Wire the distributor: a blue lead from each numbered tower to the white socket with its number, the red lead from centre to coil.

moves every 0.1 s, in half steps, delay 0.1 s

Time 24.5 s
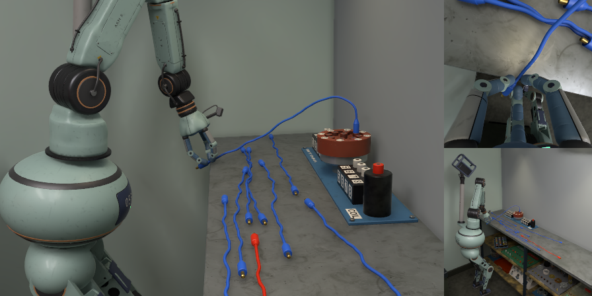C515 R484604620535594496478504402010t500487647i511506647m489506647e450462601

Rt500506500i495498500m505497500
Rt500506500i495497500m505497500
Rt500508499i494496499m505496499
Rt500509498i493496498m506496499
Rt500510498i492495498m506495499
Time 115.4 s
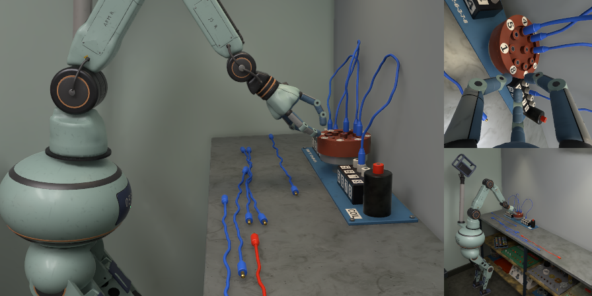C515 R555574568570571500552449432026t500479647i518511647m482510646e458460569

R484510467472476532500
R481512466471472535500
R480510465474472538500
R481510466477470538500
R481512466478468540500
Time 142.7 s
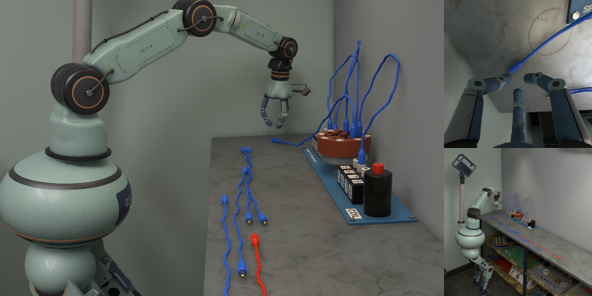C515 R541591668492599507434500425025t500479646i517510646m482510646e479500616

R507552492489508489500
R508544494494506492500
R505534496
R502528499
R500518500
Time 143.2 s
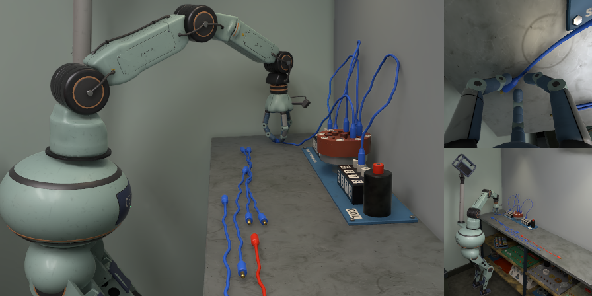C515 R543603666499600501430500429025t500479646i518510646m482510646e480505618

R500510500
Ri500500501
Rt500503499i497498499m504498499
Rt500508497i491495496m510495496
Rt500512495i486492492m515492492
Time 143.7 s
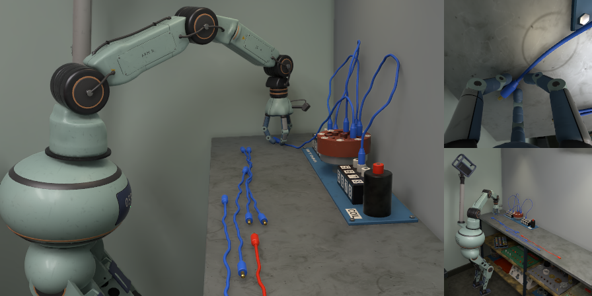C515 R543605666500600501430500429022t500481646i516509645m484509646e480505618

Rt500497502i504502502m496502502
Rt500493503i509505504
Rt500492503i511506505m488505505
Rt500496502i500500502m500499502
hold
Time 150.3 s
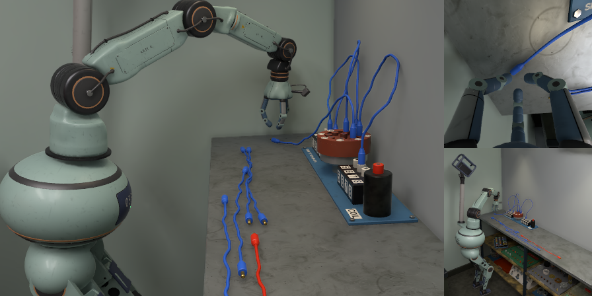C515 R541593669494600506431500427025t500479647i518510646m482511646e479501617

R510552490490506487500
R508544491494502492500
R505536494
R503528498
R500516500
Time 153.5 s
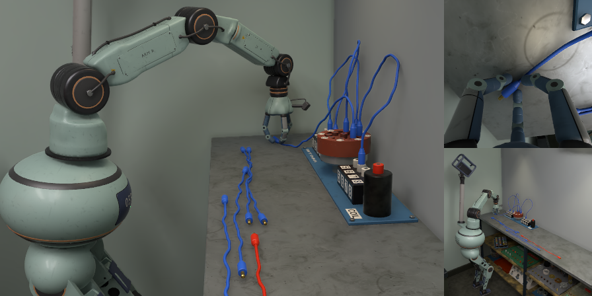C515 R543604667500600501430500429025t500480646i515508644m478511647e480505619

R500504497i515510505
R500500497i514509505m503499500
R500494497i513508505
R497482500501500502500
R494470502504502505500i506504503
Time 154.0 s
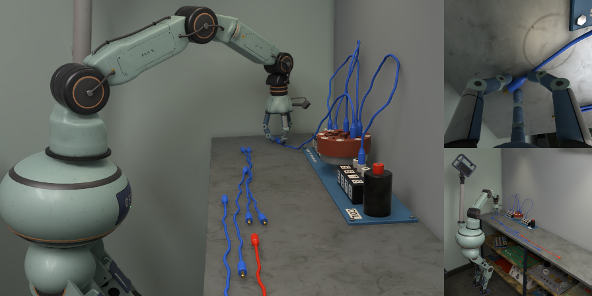C515 R543602667499600501430500429033t500479646i528516649m482511647e480504618

R492462506510500510500i497498500
R492462506513498513500i490494497
R495470504510498510500i490494497
R495480504506500508500i493495498
R497490502504500505500i496498499
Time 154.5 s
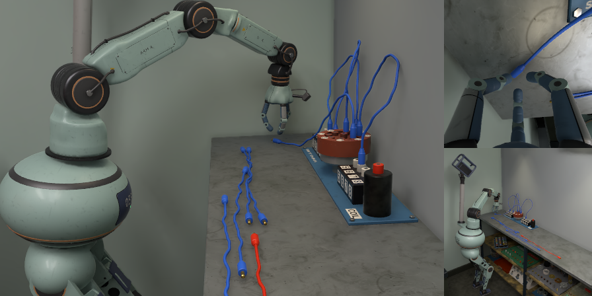C515 R541593669491599509430500429027t500479646i520512647m482511647e480501615

Ri498499499
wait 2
R499502498
R499502496 B500501500
R501500492 B500504500
R501500489 B500506500
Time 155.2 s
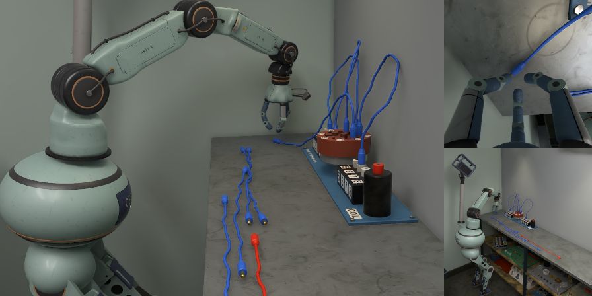C515 R541593668490599510430500429025t500479646i518510647m482511647e480500615

R500500484 B500508500
R500500480 B500510500
R500500477 B500512500
R502502476 B500513500
R502500473 B500514500
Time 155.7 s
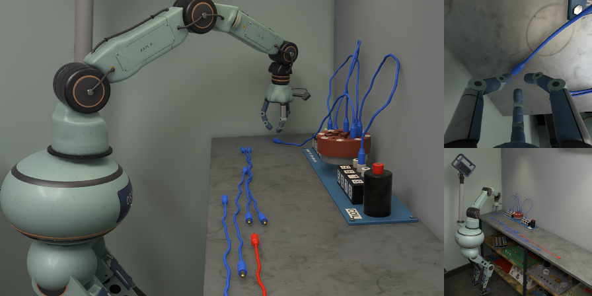C515 R541593668490599510430500429025t500479646i518510647m482511647e480497618

R501500472 B500514500
R501500469 B500515500
R501500469 B500516500
R501500469 B500516500
R502500470 B500515500
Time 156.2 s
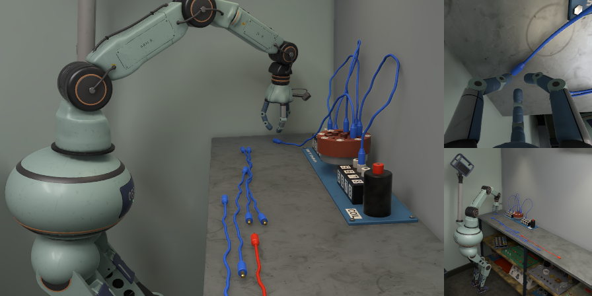C515 R541593668490599510430500429025t500479646i518510647m482511647e480492622

R502500470 B499515500
R501500472 B500515500
R499500473 B500514500
R502500473 B500512500
R503498478 B500511500
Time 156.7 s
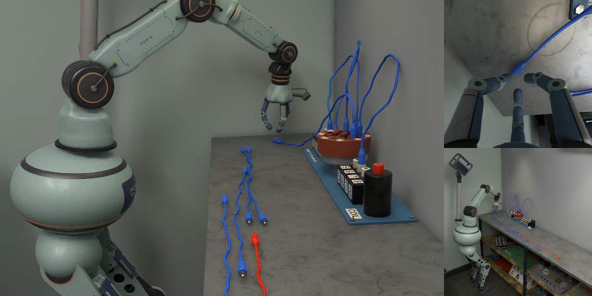C515 R541593669490599510430500429025t500479646i518510647m482511647e479489625

R501498482 B500509500
R500500484 B500508500
R501502489 B500506500
R499500493 B500504500
hold
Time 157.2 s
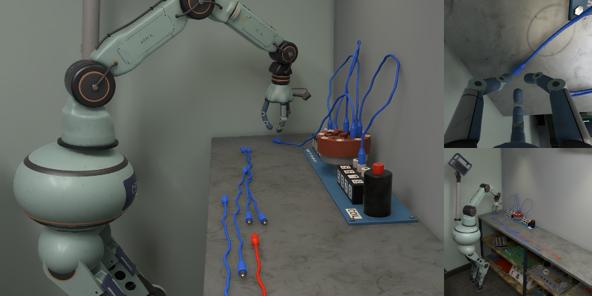C515 R541593669490599510430500429025t500479646i518510647m482511647e479488628

R499500498
hold
hold
hold
R502506496500506500500
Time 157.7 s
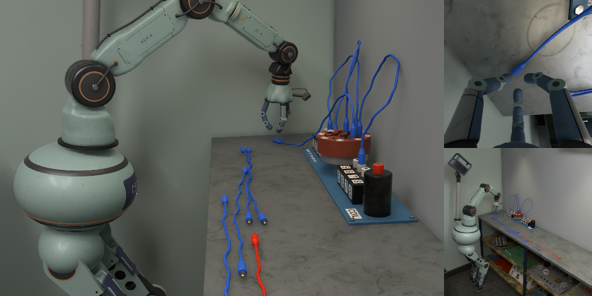C515 R541593669490599510430500429025t500479646i518510647m482511647e479488628

R506512488500512500500
R509520483499520498500
R512526480499524498500
R511530481497522500500
R507532487497518500500
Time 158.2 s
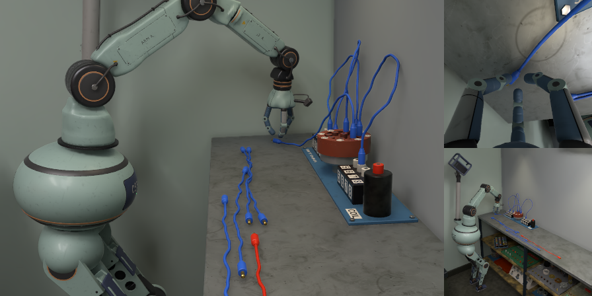C515 R543599664492599510419500442025t500479646i518510647m482511647e481490626

R503528495499510498500
R500524500
R500518500
R500510500
R500506500
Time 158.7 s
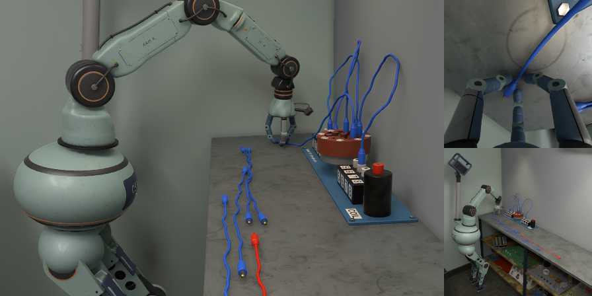C515 R543604663493599510416500446025t500479646i517510646m482511647e483492626

hold
hold
Rt500504501i498498502m505497500
Rt500504500i498498501
Rt500505500i498498501m505497500
Rt500506500i497498501m505497500
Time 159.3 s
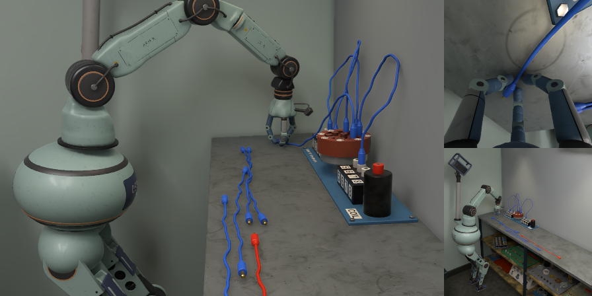C515 R543604663494599510416500446018t500483647i514508646m485509647e483492627

Rt500501500m501499500
Rt500499500i497498501
Ri497498500m499500499
Ri497498500
Ri497498501
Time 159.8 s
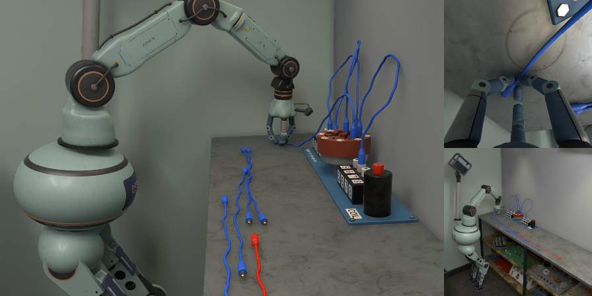C515 R543604663494599510416500446012t500484647i509506646m487508647e483492626

Ri497498501
Ri497498501
Ri496497500
Ri496497500
Ri496497500
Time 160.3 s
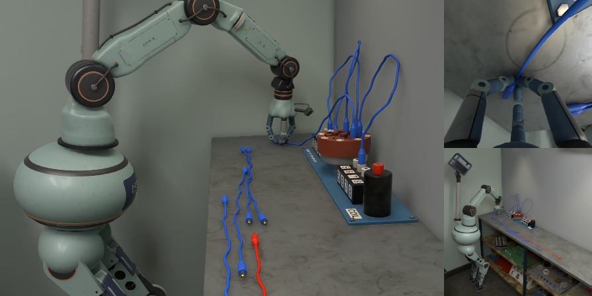C515 R543604663494599510416500446009t500483647i505503647m486508647e483492626

Ri495497500
Rt500515493i484491488m516490490
Rt500528484i471483471m531482476
Rt500536474i463478454m537479463
R498502501t500534475i463478455m533482467
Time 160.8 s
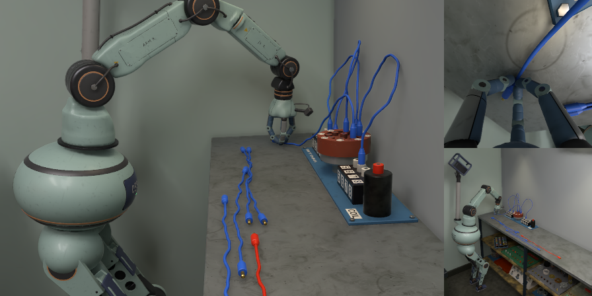C515 R544605664494599510416500446001t500486646i502502646m493503643e483493626

hold
Rt500533476m532483468
Ri463477456
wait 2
R500494500
R500484500
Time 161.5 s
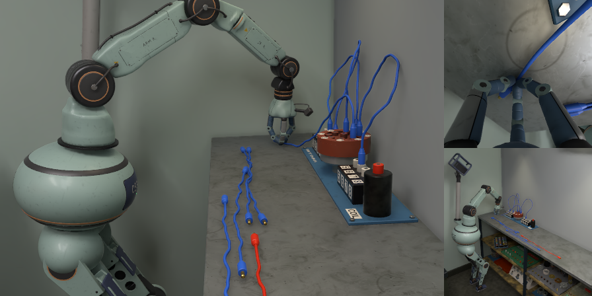C515 R543605664494599510416500446000t500486646i502502646m493503642e483492626

R500470500502498499500t500531478i465478460m530484472
R502460496502496496500t500526483i469481469m525487479
R505452486503490490500t500521488i475484477m519490486
R508444478505482484500t500516492i480487484m514493492
R514442469506472472500m514493491
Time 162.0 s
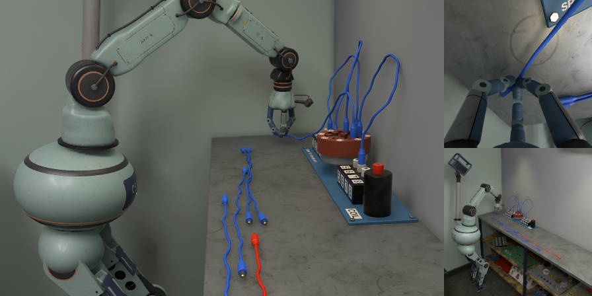C515 R544595662498599511420506441000t500486646i502503646m493503643e478483623

R518442458507466464500t500517491
R520446451504464459500
R521450453500464454500
R521456456497466454500
R518462458493472455500
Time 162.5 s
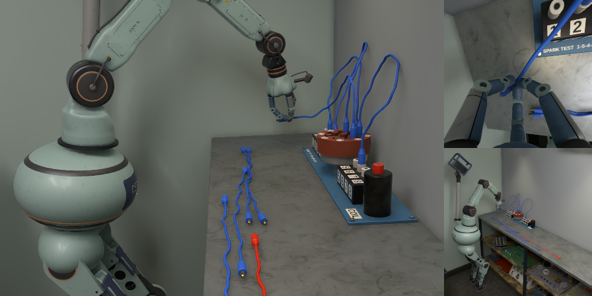C515 R550580650529594519450532420001t500486646i502503647m493503643e465468613

R518466458491476456500
R518468458490476457500
R518472461487478457500
R519476460484482457500
R519478460482486458500
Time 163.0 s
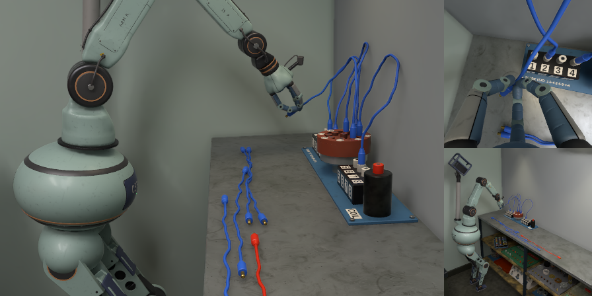C515 R556570640560577520485536408001t500486646i502503647m493503643e458461607

R520480457478488456500
R518482458478488456500
R519486462481490459500i479487483m516492490
R517488464479494460500i480487484m515493491
R517490466478498462500
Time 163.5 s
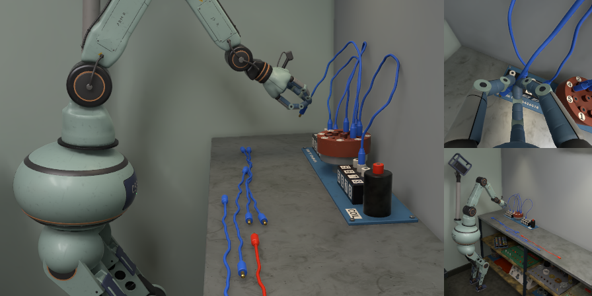C515 R561565628584552516507519402001t500486646i502503647m493503643e459462605

R519494465476498460500i479487483m516492490
R522496463475500458500t500520488i476485479m519490487
R524500466478502462500t500524486i473483474m523488483
R525506473481502466500t500527483i469481469m526486479
R528512481485502474500t500524486i472483474m523488483
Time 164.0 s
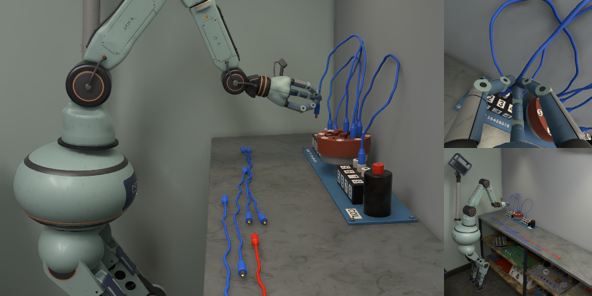C515 R567563619597523508510494401001t500486646i502503646m493503643e471471606

R531520488491502482500t500524485i472482473m523488482
R530524497t500518490i478486481m517492489
R524524502t500517491i480487484m515493491
R514518502
R507514499
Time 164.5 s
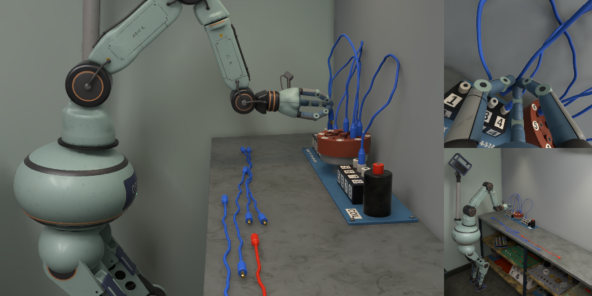C515 R574568617599512506508487401001t500486646i502503647m493503643e479480606

Ri480487483
hold
R500500500
hold
hold
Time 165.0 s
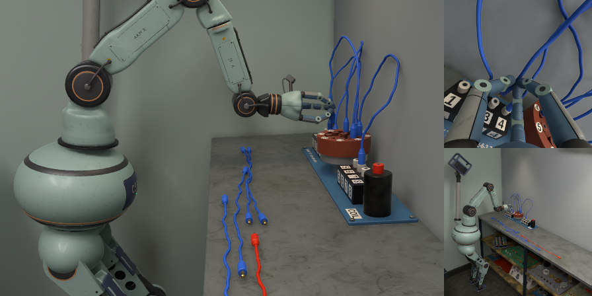C515 R575569617599512506508487401001t500486646i502503647m493503643e480481606

hold
R501504502498500504500
R503508500498500507500
R503508500497500510500
R502510499496500511500
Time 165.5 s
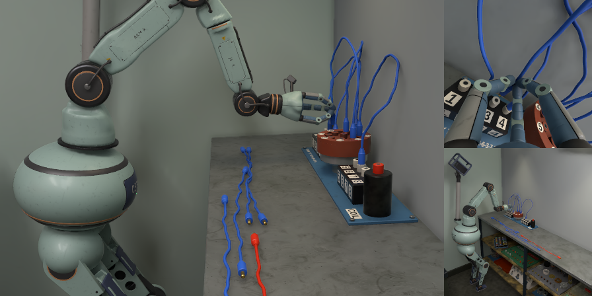C515 R576571617598517506509486401001t500486646i502503647m493503643e480480606

R502508499496500508500
R502506499498500504500
R502502499500500503500
R500500500
hold
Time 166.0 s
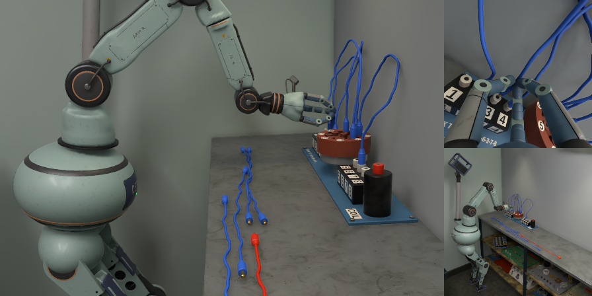C515 R576572617598521506509484402001t500486646i502503647m493503643e479479606

hold
hold
hold
hold
R497502502
R494502502
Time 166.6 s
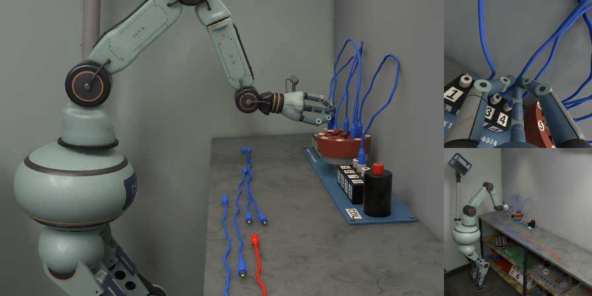C515 R576572617598521506509484402001t500486646i502503647m493503643e479479606

R497506500
R502510499
R504512499
R506510498
R503510498499500498500
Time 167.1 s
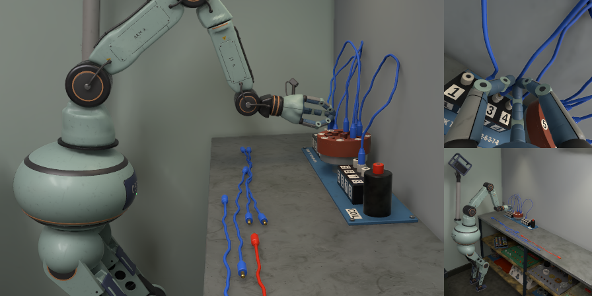C515 R576575617598521506509484402001t500486646i502503647m493503643e480481606

R502512499
R500514500t500519490i478486481m517491489
R498516501t500522487i474483476m521489485
R498514501t500525484i470481471m524487480
Rt500528481i467480466m528485476
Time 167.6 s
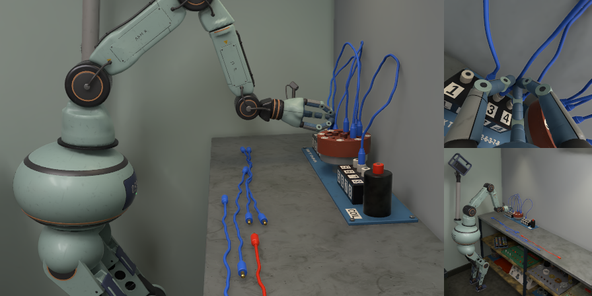C515 R576577617598520506509484402000t500486646i502503647m493503643e482483607

Rt500531478i465478460m531483471
Rt500534475i462477455m533482467
hold
R500510500
R500522500
R500536500
R498548501
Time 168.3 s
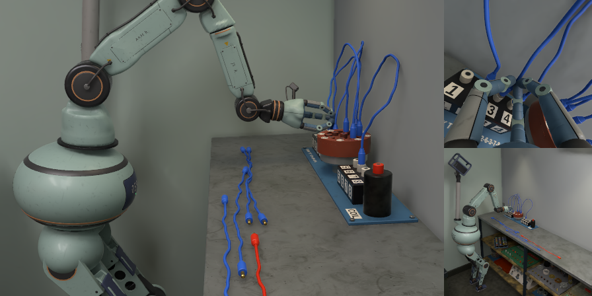C515 R576578617598519506509484402000t500487646i502503646m494503643e483485607

R497554500
R499550498
R502542499
R502524499
R500506497
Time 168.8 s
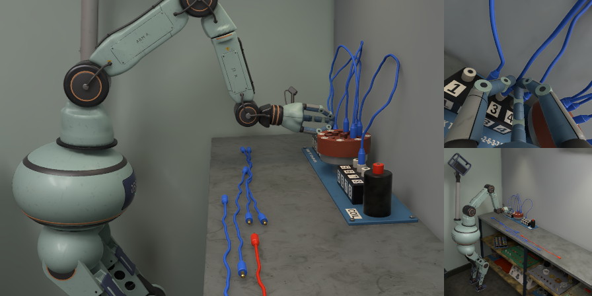C515 R576579617598518506509484402000t500487646i502503646m494504643e484487607

R500504497
R502506499
hold
hold
hold
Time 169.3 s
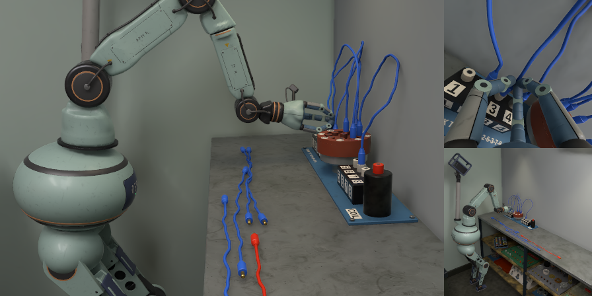C515 R576578617598520506509484402000t500487646i502503646m494503643e483485607

R500504500t500530478i466478461m530483472
R500502500t500517489i482488482m516492488
R502502499t500500498i506502497m496503501
R499502498t500493500i516507500m489507504
R490500497t500492501i518508501m487508505
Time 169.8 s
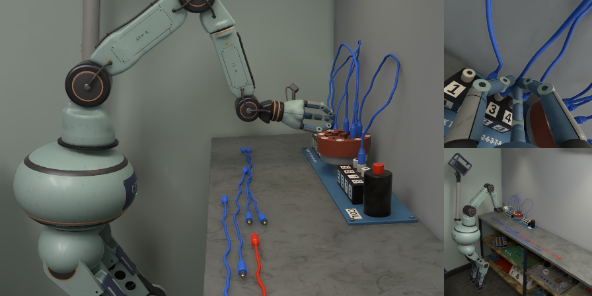C515 R576578617598521506509484402008t500484645i507506644m490505643e482484607

R480496498t500493501i516506502m491506503
R467490493501502502500t500498501i505503501m497502501
R456488483502504506500
R450488463505508513500i498499500
R446490438508512524500t500501500i498499500
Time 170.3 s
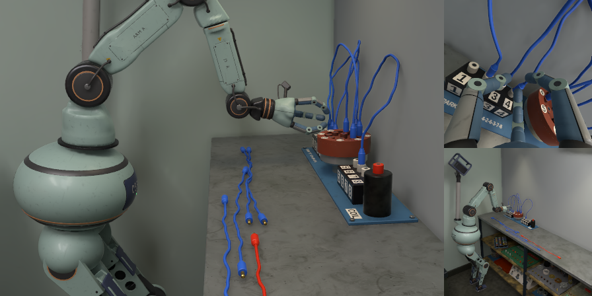C515 R566576612597526503507486401026t500479647i519511646m482510646e477477605

R450494413512520531500
R457498396516526536500
R462502393518528536500
R463502394520530535500
R463502391520532535500
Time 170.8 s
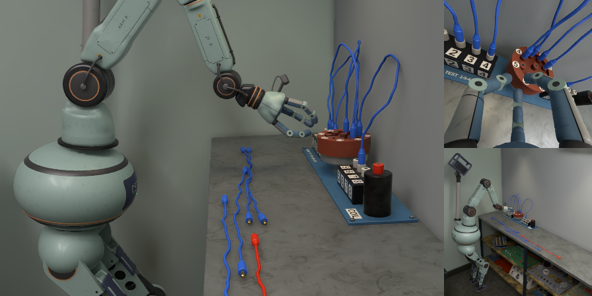C515 R553576586583554489486501401025t500479647i518510646m482510646e463464595

R463502387521536534500
R462502383523540533500
R463502384523540533500
R463502381525540532500
R463502381525542529500
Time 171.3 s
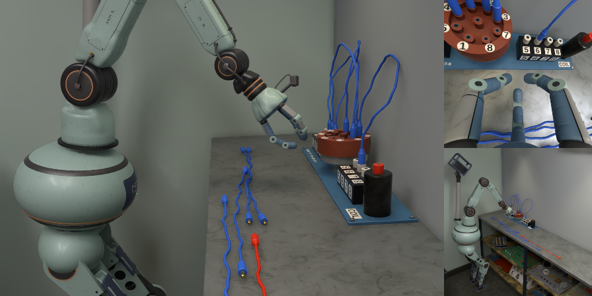C515 R542577555557580479451513414025t500480647i518510646m482510646e455459586

R462504383524542527500
R463506384524540527500
R463506384525540526500
R462506383525542526500
R460506381527542525500
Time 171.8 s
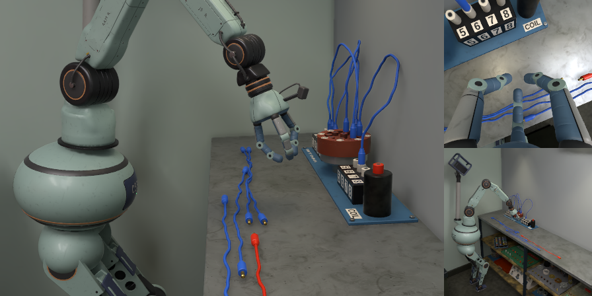C515 R530579524528595484419515443025t500480647i518510646m482510646e457464572

R460506381526542523500
R463504387524538522500
R463504391523536520500
R464506389524536517500
R463508387522536516500
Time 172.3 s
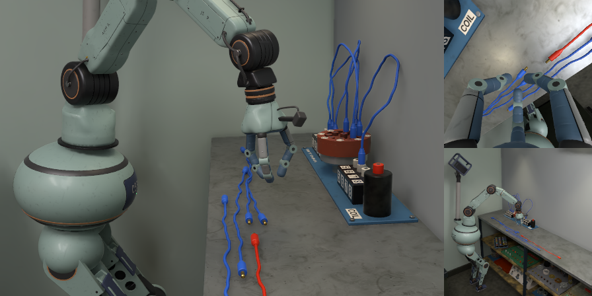C515 R519580493507600502402507480025t500480647i518510646m482510646e462478550

R466514397518530514500
R470522417514524512500
R481526446508514507500
R491528469504508502500
R497526487
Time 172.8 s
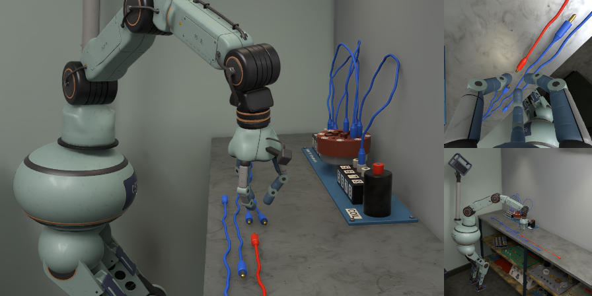C515 R511586474500599514400500499025t500480647i518510646m482510646e463497533

R499520496
R500510500
hold
hold
hold
R498508497
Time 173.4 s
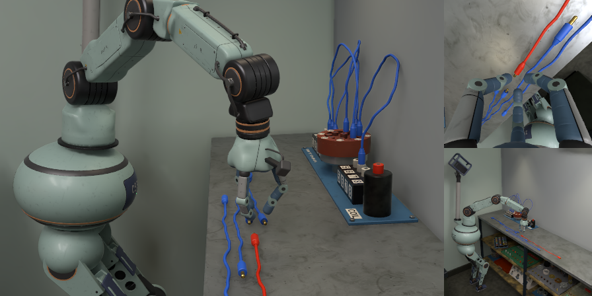C515 R511588474500599514400500500025t500480647i518510646m482510646e463498532

R497520492
R493536485
R492548481
R493550485
R495544491
